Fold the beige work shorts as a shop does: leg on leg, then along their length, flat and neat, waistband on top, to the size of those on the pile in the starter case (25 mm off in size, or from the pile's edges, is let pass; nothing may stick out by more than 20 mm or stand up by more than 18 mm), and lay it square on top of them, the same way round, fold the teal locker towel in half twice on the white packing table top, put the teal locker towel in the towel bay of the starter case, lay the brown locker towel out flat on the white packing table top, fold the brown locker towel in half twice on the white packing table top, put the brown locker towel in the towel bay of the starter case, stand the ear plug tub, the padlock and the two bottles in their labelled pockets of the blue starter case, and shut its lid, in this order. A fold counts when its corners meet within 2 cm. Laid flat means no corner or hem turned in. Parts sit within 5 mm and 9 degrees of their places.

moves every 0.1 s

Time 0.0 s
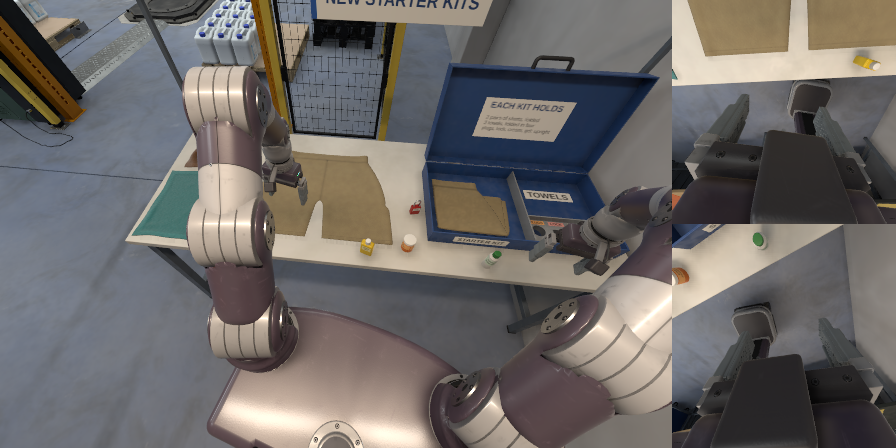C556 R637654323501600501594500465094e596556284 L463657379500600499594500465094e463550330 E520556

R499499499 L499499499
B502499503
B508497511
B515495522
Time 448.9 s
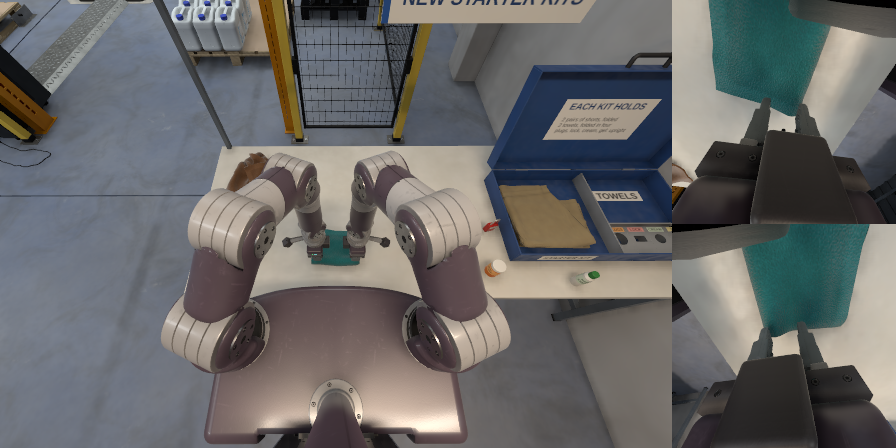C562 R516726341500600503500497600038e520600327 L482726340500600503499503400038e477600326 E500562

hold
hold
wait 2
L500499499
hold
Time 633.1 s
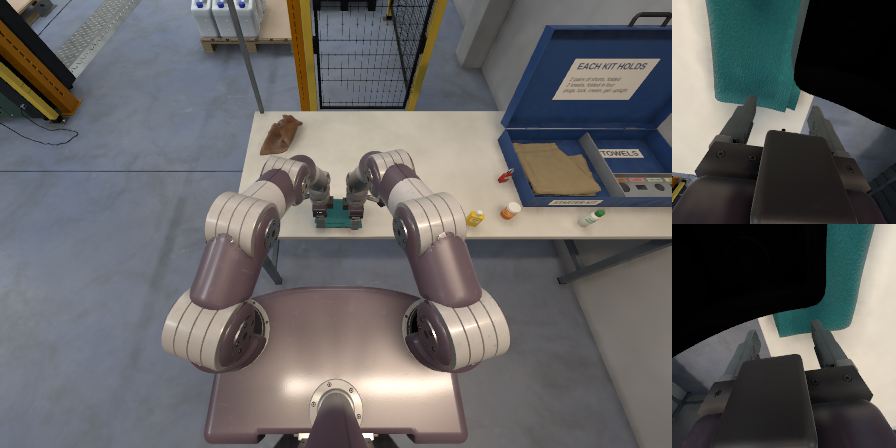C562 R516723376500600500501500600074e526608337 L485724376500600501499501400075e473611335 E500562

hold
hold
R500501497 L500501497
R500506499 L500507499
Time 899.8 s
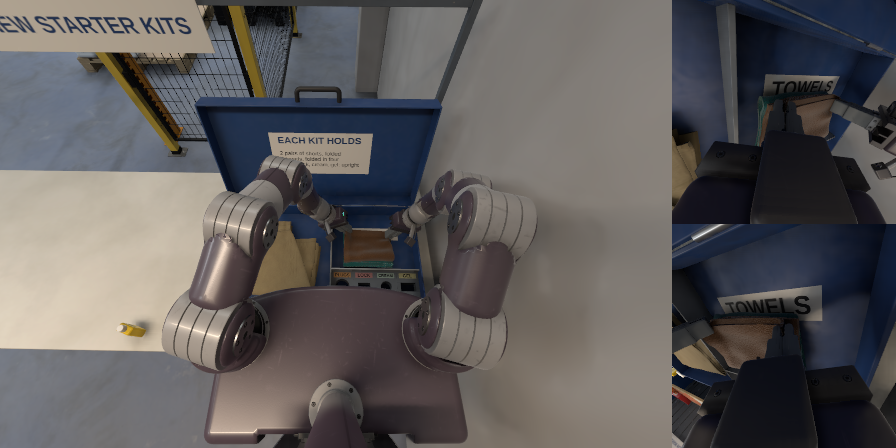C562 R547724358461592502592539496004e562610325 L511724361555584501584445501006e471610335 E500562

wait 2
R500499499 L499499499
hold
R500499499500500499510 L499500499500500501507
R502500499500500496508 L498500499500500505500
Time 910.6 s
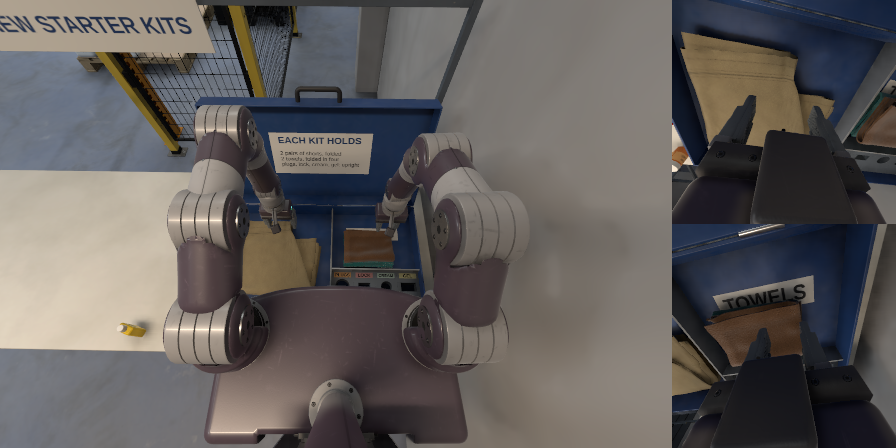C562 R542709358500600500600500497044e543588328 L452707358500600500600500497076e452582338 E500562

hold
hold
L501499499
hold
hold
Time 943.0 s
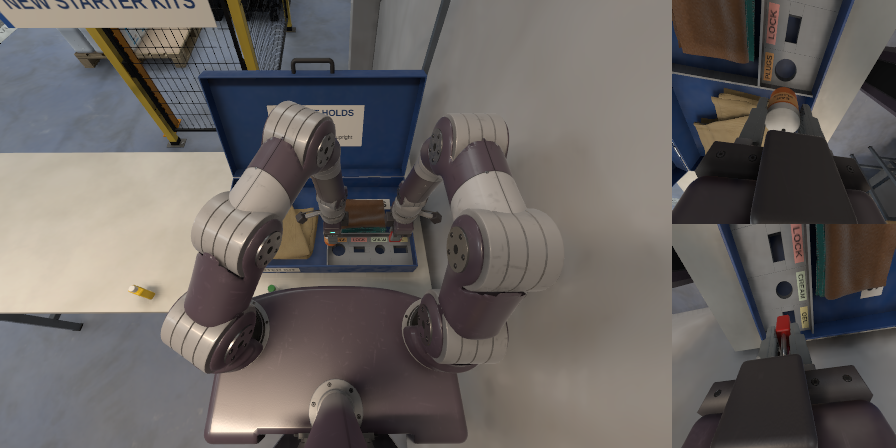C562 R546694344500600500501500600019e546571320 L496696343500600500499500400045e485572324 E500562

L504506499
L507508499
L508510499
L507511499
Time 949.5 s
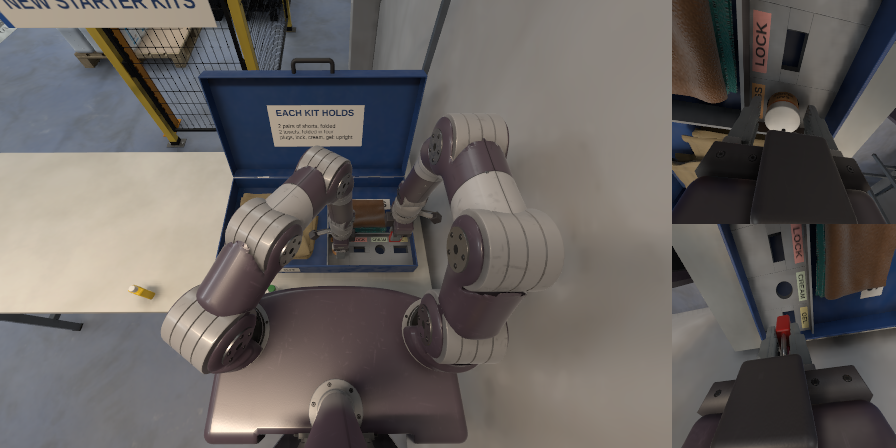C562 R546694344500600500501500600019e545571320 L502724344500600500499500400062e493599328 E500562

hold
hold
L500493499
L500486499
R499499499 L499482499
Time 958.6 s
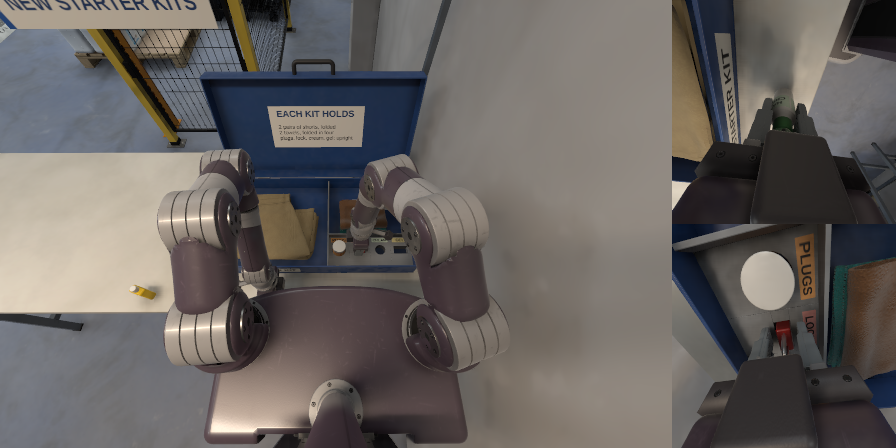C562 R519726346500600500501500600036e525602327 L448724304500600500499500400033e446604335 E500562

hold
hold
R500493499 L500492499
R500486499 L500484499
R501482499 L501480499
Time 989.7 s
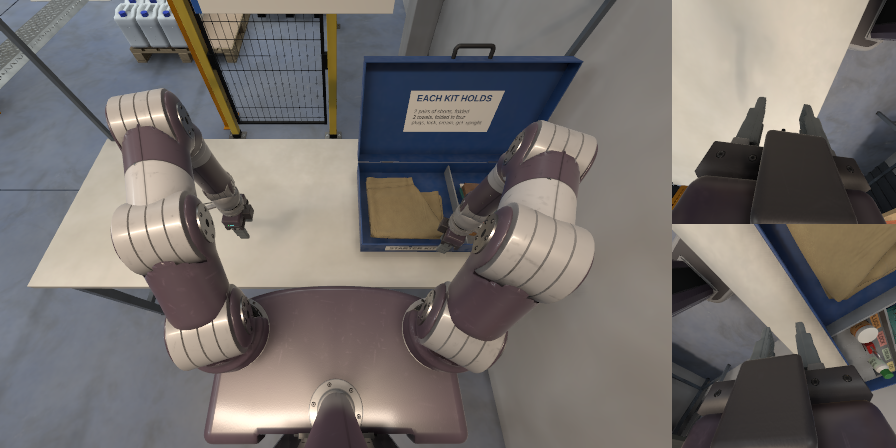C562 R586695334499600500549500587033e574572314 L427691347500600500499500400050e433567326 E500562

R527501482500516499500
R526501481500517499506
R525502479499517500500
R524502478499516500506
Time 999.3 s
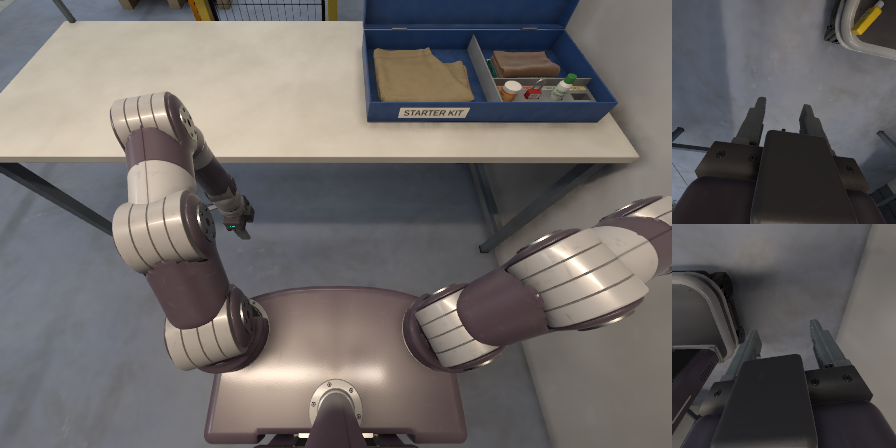C562 R619703294500600500599500516071e602578287 L427693347500600500499500400050e433568328 E500562

R500512500e498513499 L500512499e501513498
R499508499e498510499 L500509499e501511498
R499505499e499506500 L500505500e500506499
L499502500
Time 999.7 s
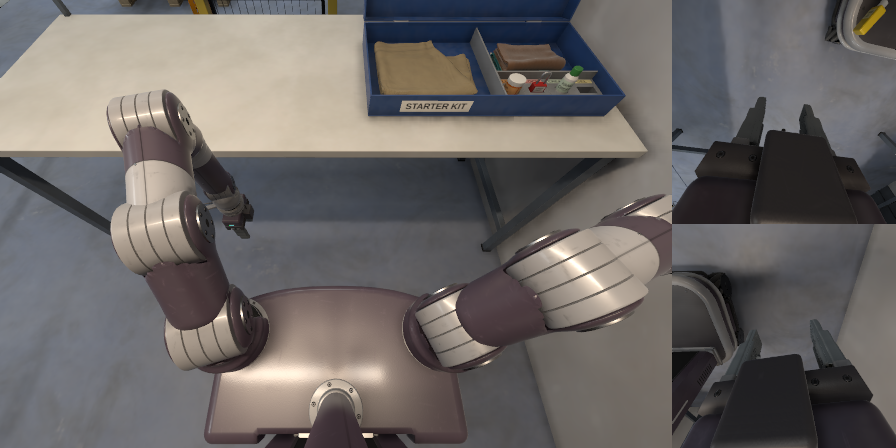C562 R619702294500600500599500516071e601577287 L427692348500600500499500400050e433568327 E500562

hold
hold
hold
L502508498500501500500
L504517497500502500503
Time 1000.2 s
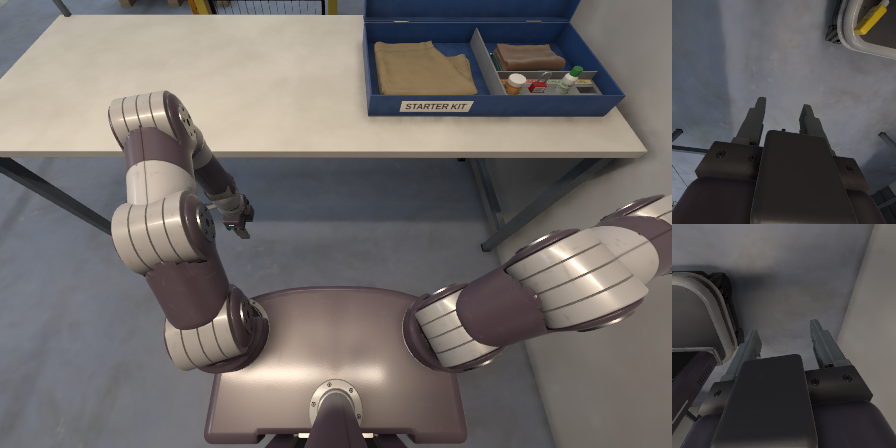C562 R619702294500600500599500516071e601578287 L428693347500600500499500400050e433569328 E500562

L505523497500502500500
L506525496501503500500
L508527494501503500500
L509528493500503500500
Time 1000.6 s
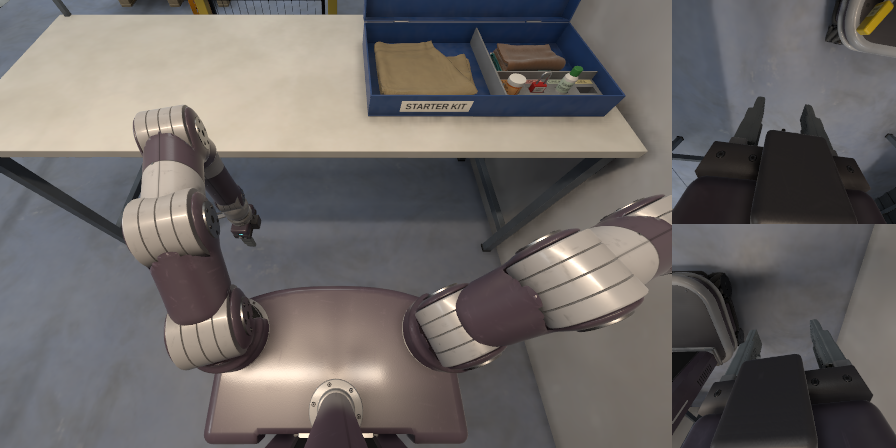C562 R619702294500600500599500516071e601578287 L431705346500600500495500400053e434579332 E500562

L511530492500504500500
Re501500500 L512531489501504500503e507529503
L513530488501505500500
L514529486501505500500
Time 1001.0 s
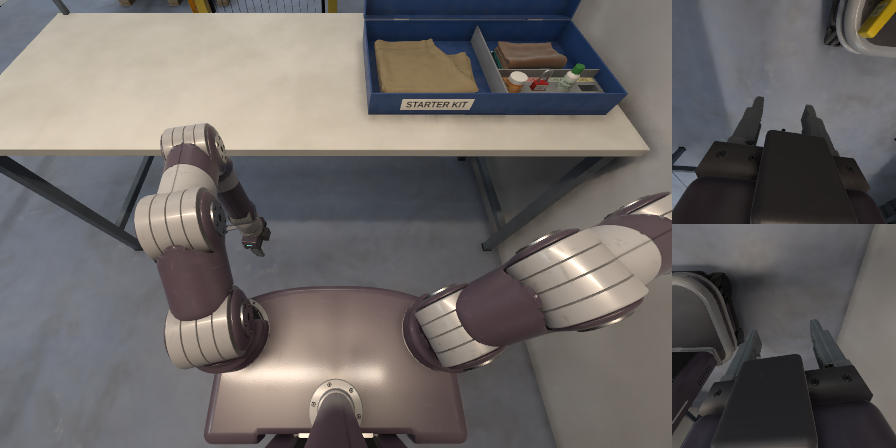C562 R619701294500600500599500516071e601576287 L435715342500600500490500401056e437590334 E500562

L515528486501505500500
L516528484500505500500
L518525482500505500500
L520523480501506500500
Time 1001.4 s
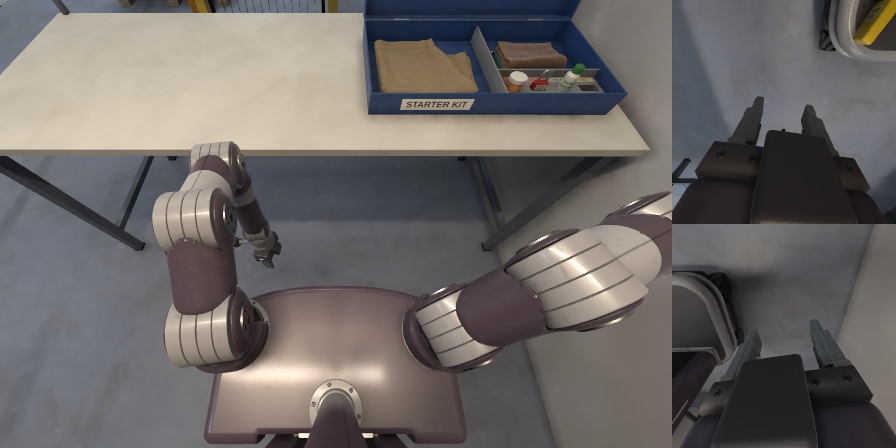C562 R619700294500600500599500516071e601576287 L443729334500600500481499402056e443602336 E500562

L522521476501506499500
L524519474500506499500
Re501500500 L525518472500506500500e528521491
L525517470500506500500
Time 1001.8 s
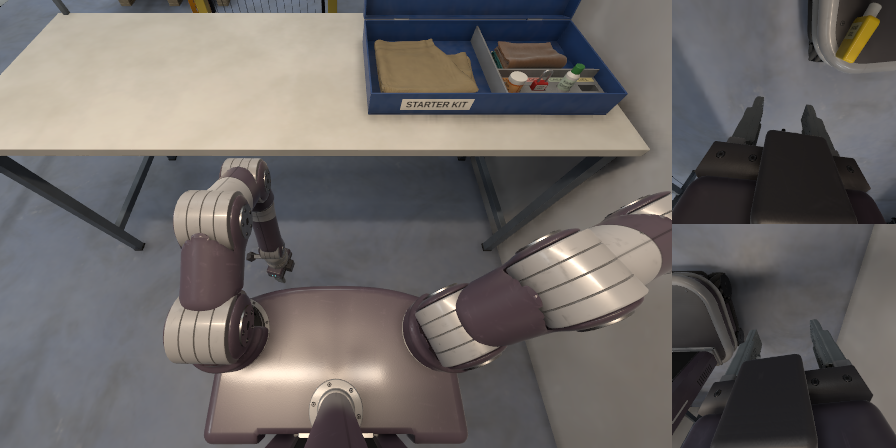C562 R619700294500600500599500516071e601576287 L453738323499600500472499404056e454611334 E500562

L523516470501505499500
L521515470501505499500
L518513470500505499500
L515512472500504499500
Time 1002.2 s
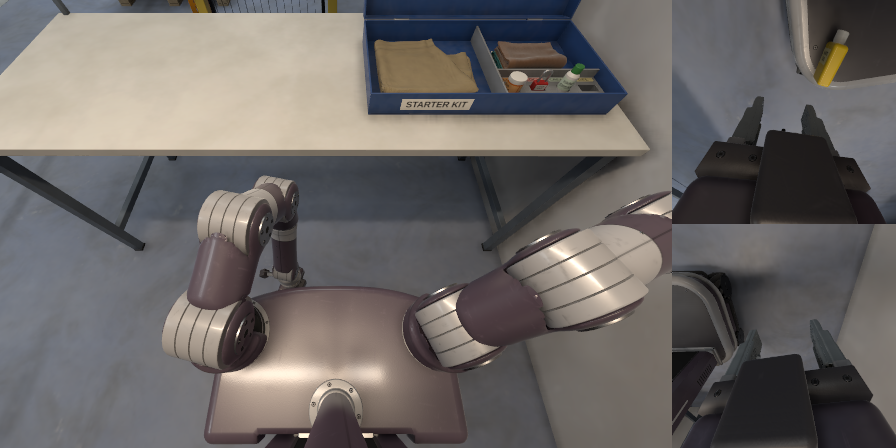C562 R619700294500600500599500516071e601576287 L462745310499600500464500407056e467620329 E500562

L513511473500503499500
L512510473500503499500
L510509475
L509508477500502499500
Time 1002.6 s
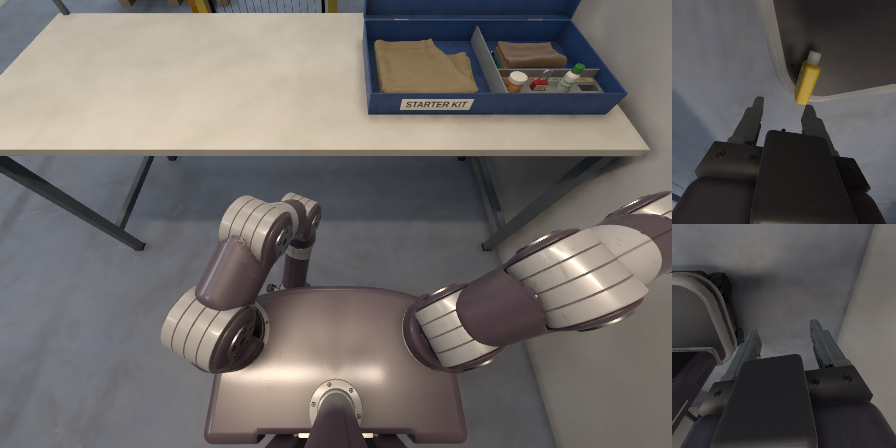C562 R619700294500600500599500516071e601576287 L467750299499600500460500408056e479627322 E500562

L507506479
L505505482499502499500
L503503490
hold
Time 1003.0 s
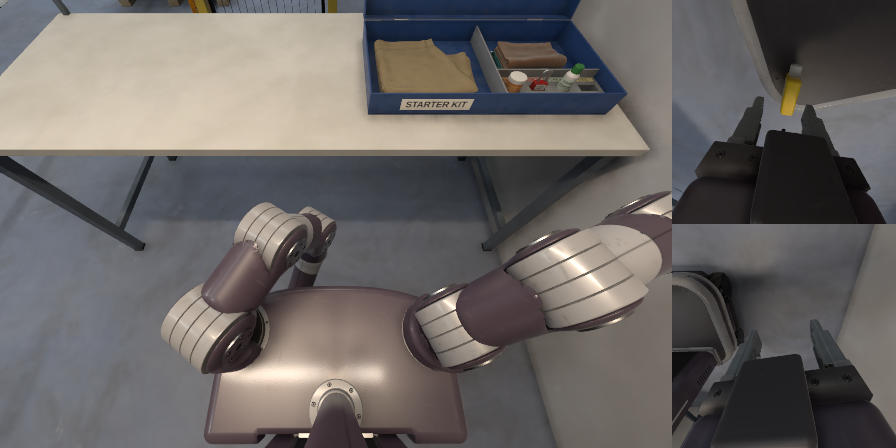C562 R619700295500600500599500516071e601576287 L469752292500600500458500409056e485631316 E500562

L500499500500500500500
hold
hold
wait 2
L499500501
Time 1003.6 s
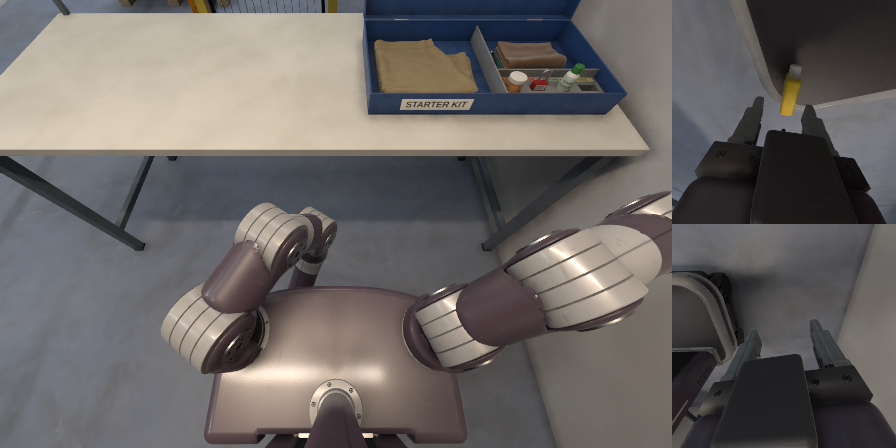C562 R619700294500600500599500516071e601576287 L469752292500600500458500409056e486631316 E500562

hold
hold
hold
L500503498
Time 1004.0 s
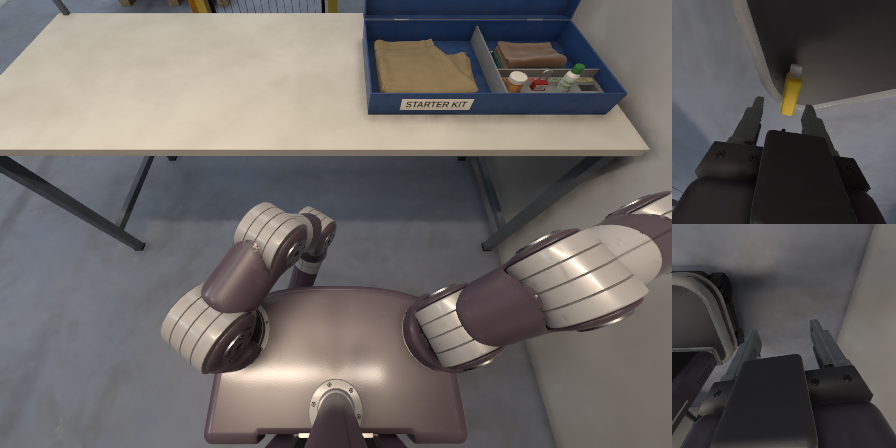C562 R619700294500600500599500516071e601576287 L469752292500600500458500409056e485631316 E500562

L500506497500499500496
L500508496
L500509495500499500500
L500511495
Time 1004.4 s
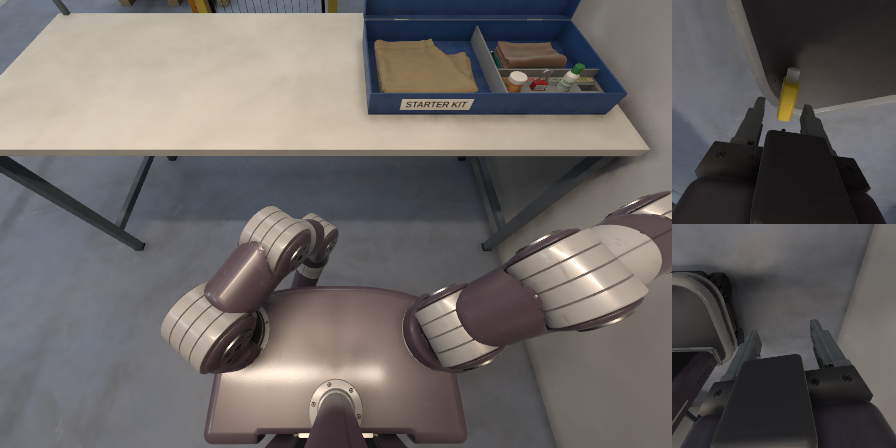C562 R619700294500600500599500516071e601576287 L469756290500600500459500409052e486634314 E500562

L499512495500499499500
L500512497
L500513499500499500500
L500513499
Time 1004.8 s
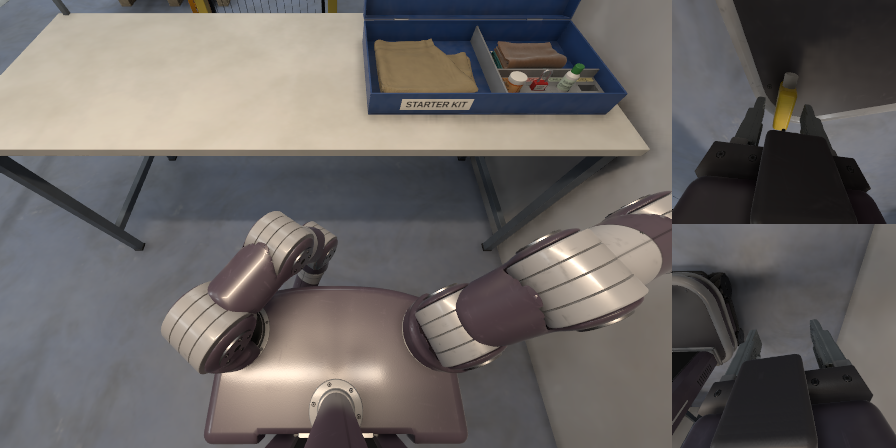C562 R619700294500600500599500516071e601576287 L469762289500600500461500408052e486640311 E500562

L500513499
L500513500
L500513500
L499512499
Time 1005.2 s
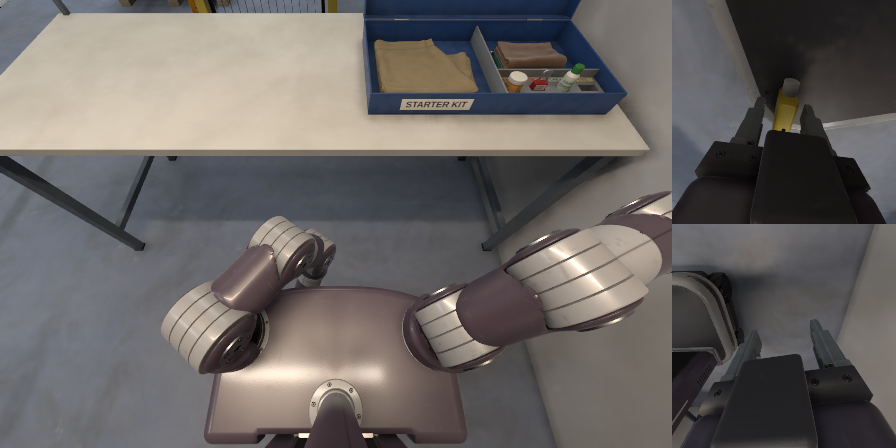C562 R619700294500600500599500516071e601576287 L469768289500600500461499408052e485645309 E500562

L499510500
L500508501
L500507500
hold
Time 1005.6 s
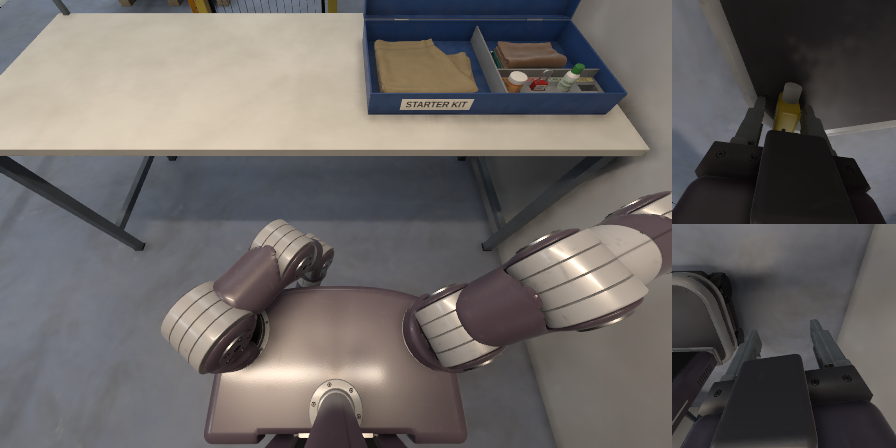C562 R619700294500600500599500516071e601576287 L469772289500600500461500408052e484649308 E500562

L499501499
hold
hold
L500499500501500500493
hold
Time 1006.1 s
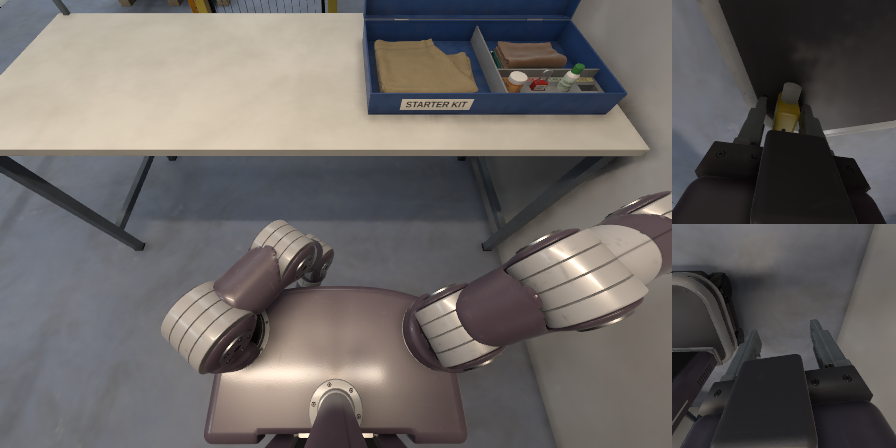C562 R619700294500600500599500516071e601576287 L469772289500600500461500408045e484649308 E500562

L500500500500500500493
L500500500
hold
L500499500500500500493
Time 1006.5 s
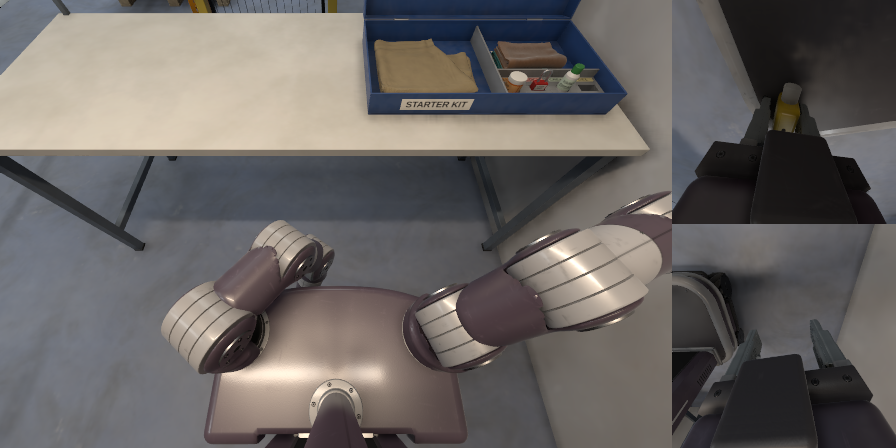C562 R619700294500600500599500516071e601576287 L469772289500600500461500408038e484649308 E500562

hold
L500500500500500500493
hold
L500500500500500499493
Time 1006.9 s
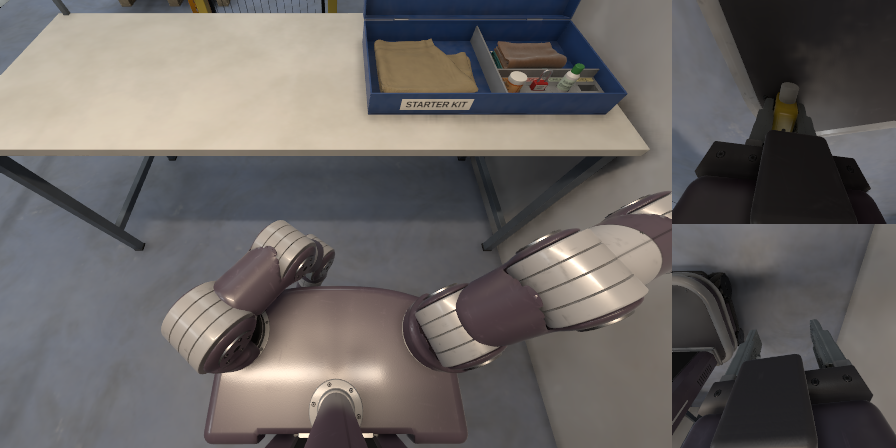C562 R619700295500600500599500516071e601576287 L469772289499600500461500408030e484649308 E500562

hold
hold
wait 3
L499500500500500500510
hold
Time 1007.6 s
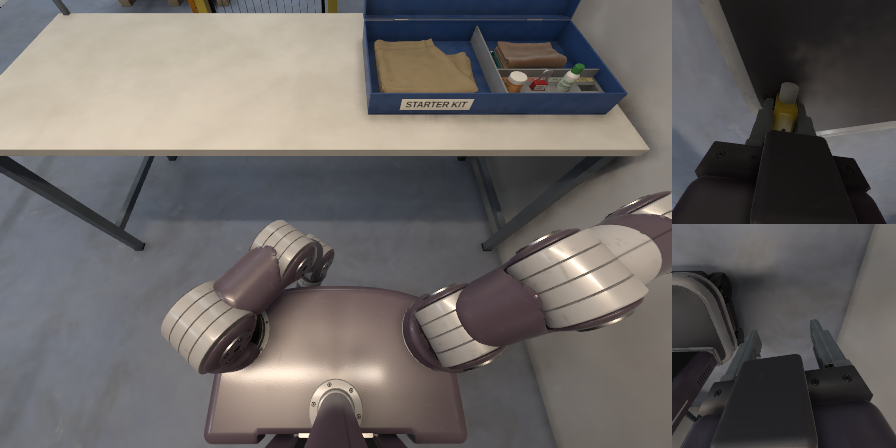C562 R619700295500600500599500516071e601576287 L469772289500600500461500408039e484649308 E500562

hold
hold
L500500500
L500502500
L500503500
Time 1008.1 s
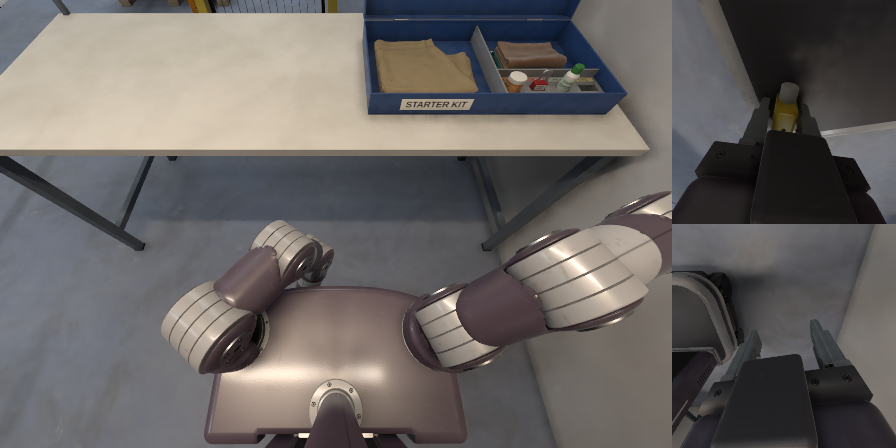C562 R619700294500600500599500516071e601576287 L469773289500600500461500408040e483649308 E500562

hold
hold
L500499499500500500492
hold
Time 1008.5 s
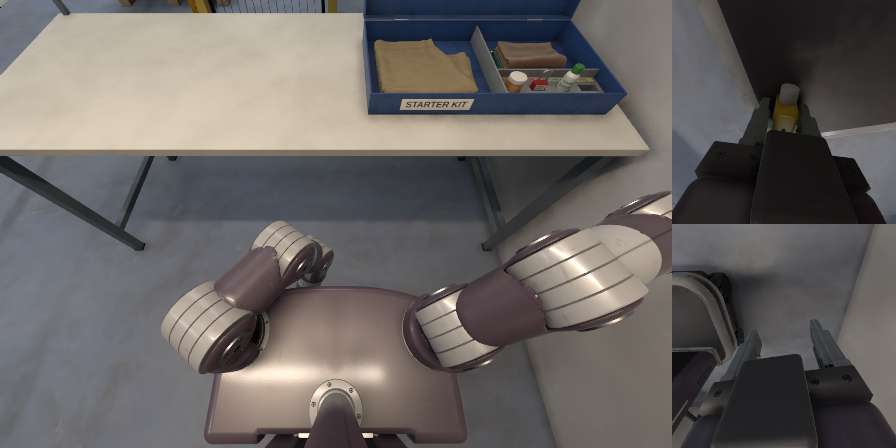C562 R619700294500600500599500516071e601576287 L469773289500600500461500408034e484650308 E500562

L500500500500500500492
hold
L499500500500500499492
hold
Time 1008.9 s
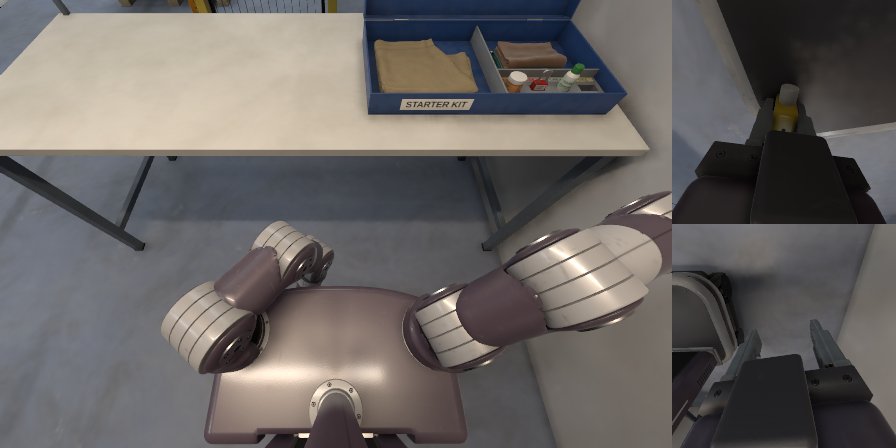C562 R619700295500600500599500516071e601576287 L469773289500600500461500408030e483650308 E500562

hold
L500500500
hold
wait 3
R498498503 L500492500
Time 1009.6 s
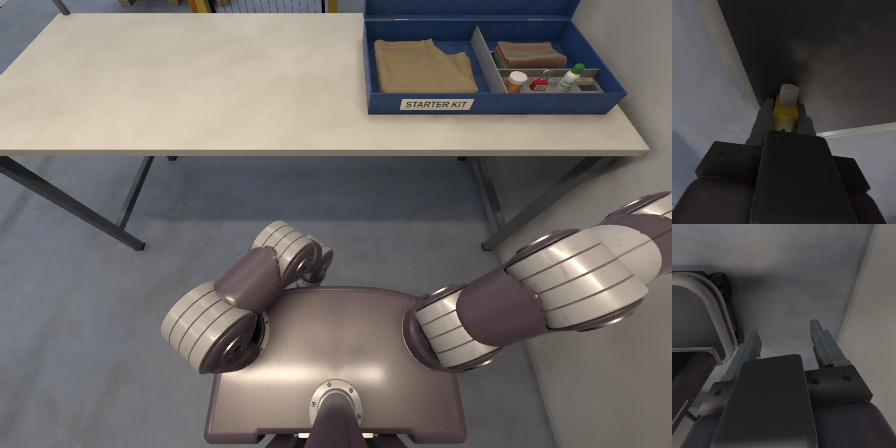C562 R619700294500600500599500516071e601576287 L469773289500600500461500408030e483650308 E500562

R496498507500501500497 L500484500
R495498509 L499480500
R495498510 L499480499
R495497510 L500482499
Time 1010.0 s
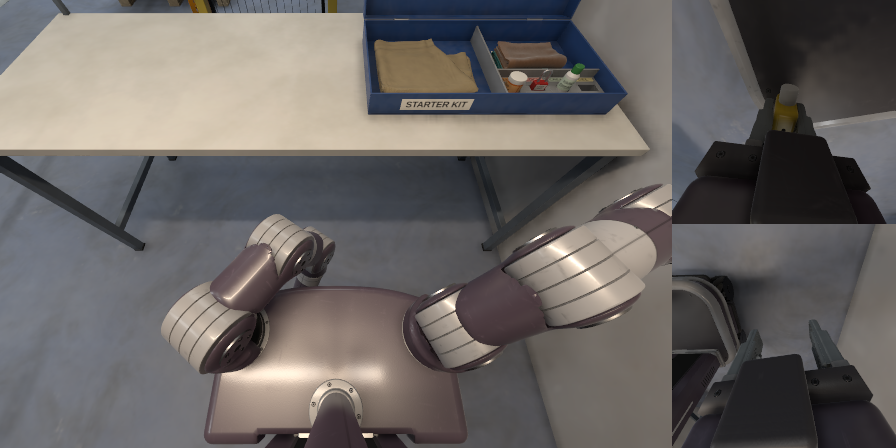C562 R617700298500600500599500515068e600575290 L469765289500600500461500408030e485643310 E500562

R494497510500501500500 L500484500
R493497512 L499487502501499500500
R493497512500501500500 L499489505501497500500
R493497513 L498489508501495499500
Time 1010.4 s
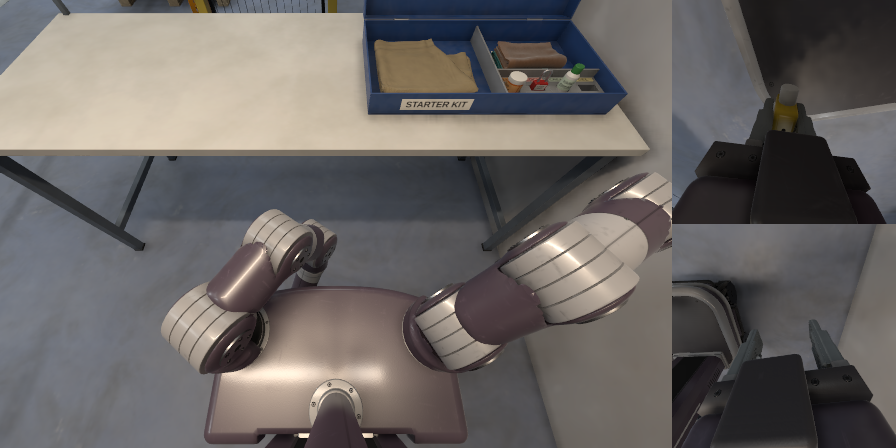C562 R615699303500600500599500514068e597575294 L469759290500600501463501407030e485638312 E500562

R492498513501501500500 L498490511502494499500
R491498513 L498491515503492499500
R491497513500501500497 L497491517504490498500
R491496514500502500497 L497492520505488497500
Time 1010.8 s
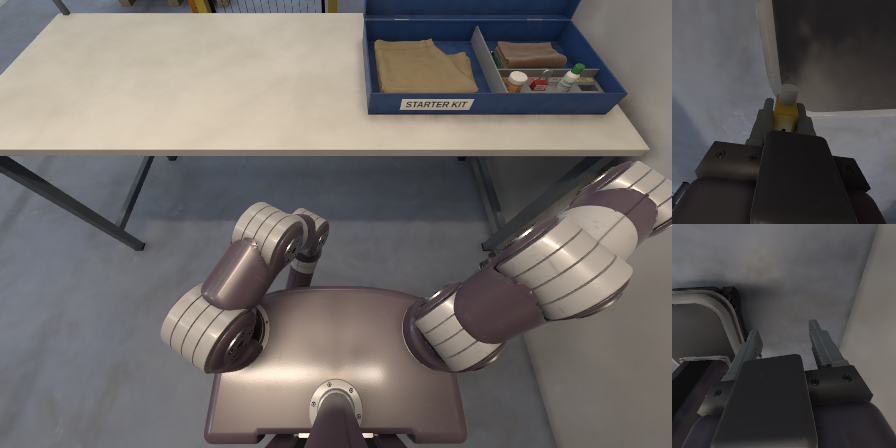C562 R611698310500600500599500512068e594574298 L469755296503600505474505403030e480633317 E500562

R490497515 L498492523505487497500
R489497514500501500500 L498492523505487498500
R489497514500501500500 L498492523505486497500
R489497514 L498492522506486497500
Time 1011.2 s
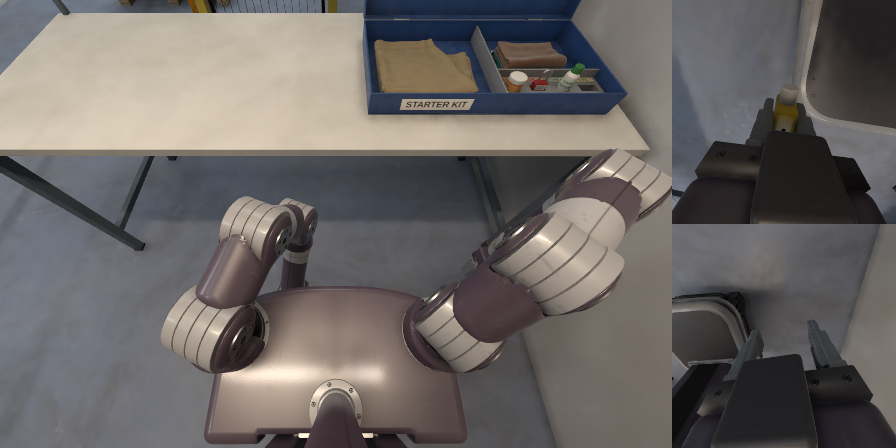C562 R607697316500600500599500510065e591573303 L468752306505599513495513401030e474630322 E500562

R488497514501501500500 L498491521506488497500
R488497514501502500500 L499490519506489496500
R488496514500502500497 L499490517506489496500
R487496514 L500490515507490496500
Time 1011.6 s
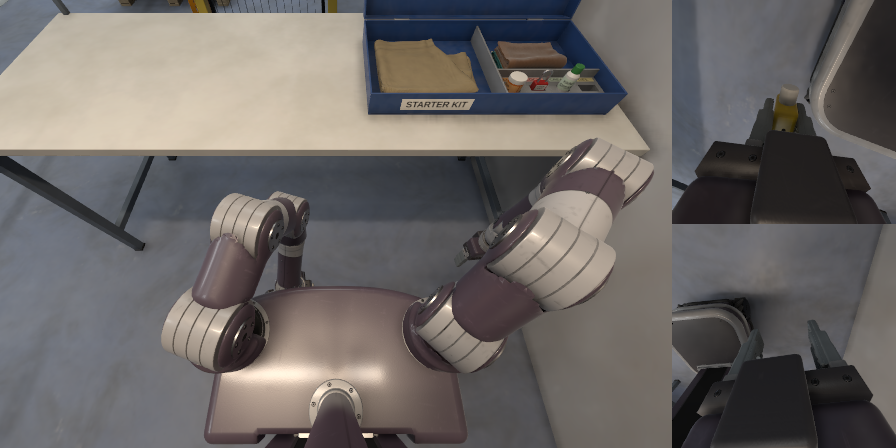C562 R602696323500600500600500508062e586573307 L468748315507597523514521403030e471626324 E500562

R487497513500501500500 L500490514507491496500
R486497512501502500500 L500490514508491495500
R486497512 L500491515508490495500
R485497511500502501500 L500491515508490495500
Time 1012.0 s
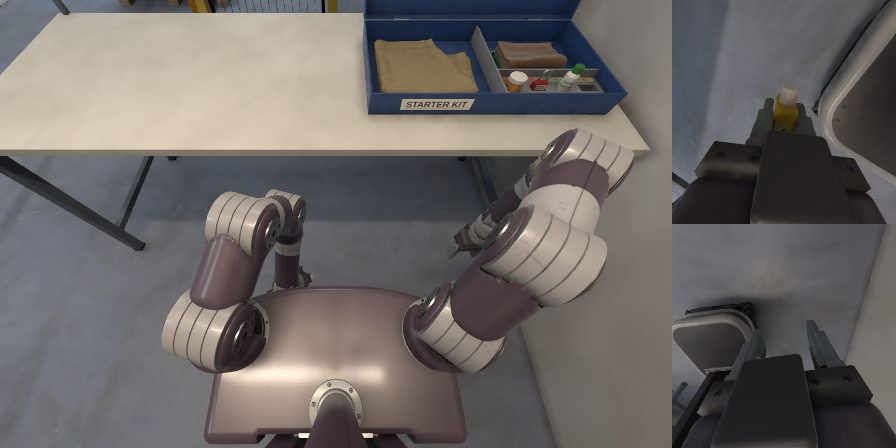C562 R596695329501600500600499506062e582572311 L468744322510593535529530409030e469625324 E500562

R485497511 L501490514509491494500
R485497510500501500500 L501490513509492493500
R484497509501502500497 L501491513509492493500
R484498507 L501491513509492493500
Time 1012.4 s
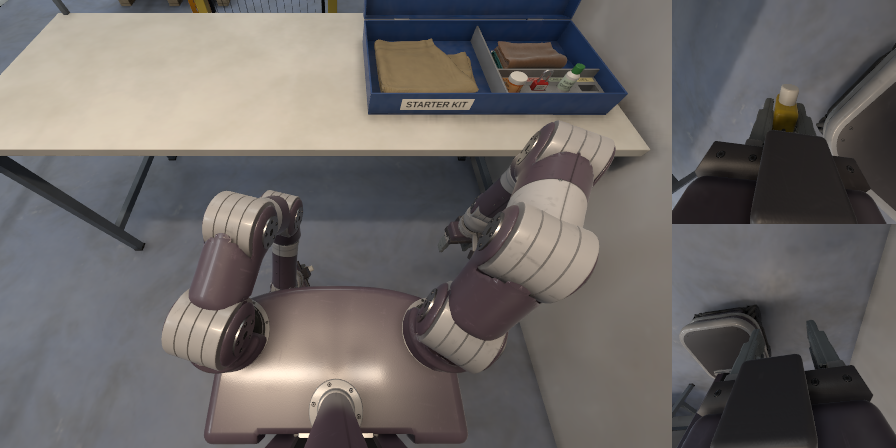C562 R589694333500600500600500503059e577571314 L469740328513587548544538419030e468625323 E500562

R484498506500501500500 L501490513509492493500
R484498507500502500500 L500490513510492493500
R483498507500502500500 L500490513510492492500
R483498506500502500500 L501491512510493492500
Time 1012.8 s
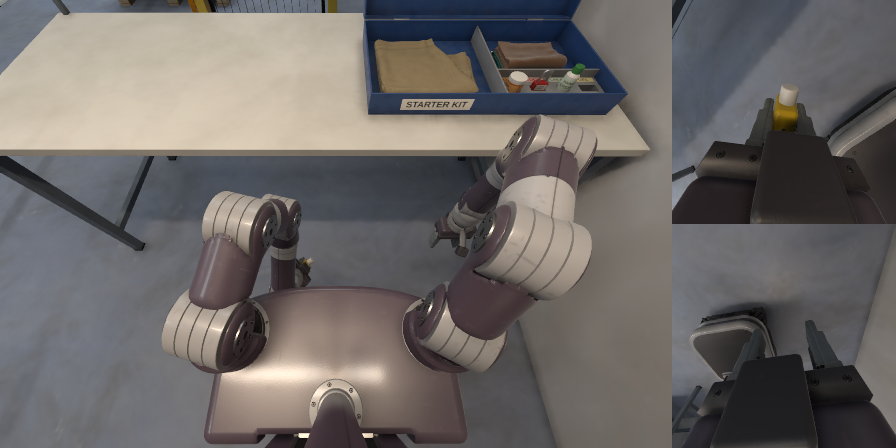C562 R582694337500600500600500500059e572571316 L469736334516578561558543431030e467627322 E500562

R483497506500502500497 L501490512510493492500
R482497506 L501490511509493492500
R482498506500501501500 L501490512509493491500
R482498506500502501500 L501490512509494491500
